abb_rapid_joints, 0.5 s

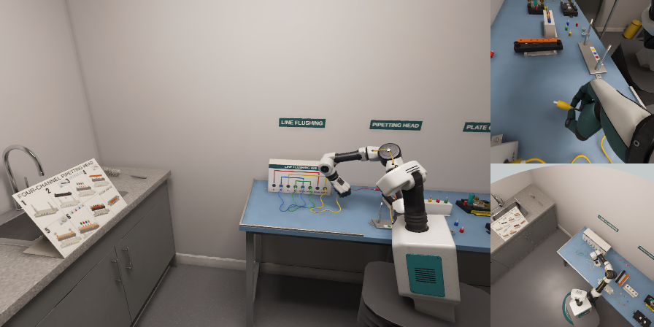R joints -3 134 89 -60 103 22, 387 -467 84, 7 -45 -89, -96 20 -17, 0, tips 18 36 106, 19 54 108, 6 44 67, -10 41 60, -22 41 54. Torso joints 135. Base. Camera 256 927 746, 45 -82 -34, -88 -48 0
MoveAbsJ [-3.4,134.2,89.0,-60.2,103.5,22.3], vmax, fine, tool0;
g_MoveTo 0.0;
Set_thumb [17.7,36.1,106.1];
Set_index [18.9,53.9,107.7];
Set_middle [6.4,44.1,67.0];
Set_ring [-10.1,41.4,59.8];
Set_little [-21.7,40.6,54.1];
Set_torso [135.2];
Set_base [0.0,0.0,0.0];

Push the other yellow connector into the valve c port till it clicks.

MoveAbsJ [-3.2,137.4,86.2,-62.3,100.9,14.8], vmax, fine, tool0;
g_MoveTo 0.1;
Set_thumb [17.7,38.1,105.1];
Set_index [18.8,50.7,106.9];
Set_middle [6.5,44.1,67.9];
Set_ring [-10.0,41.4,60.2];
Set_little [-21.4,40.6,54.0];
Set_base [0.0,0.1,0.0];
